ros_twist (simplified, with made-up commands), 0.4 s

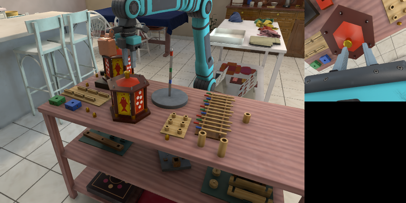R 774 -241 1020, 0 0 -100, 35 94 0, 36. Camera 1522 171 1336, -79 -33 -51, -38 93 0

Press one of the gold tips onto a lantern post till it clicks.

twist: {linear: {x: 0.097, y: 0.188, z: -0.110}, angular: {x: -0.01, y: 0.01, z: 0.28}}
gripper: {position: 0.036}
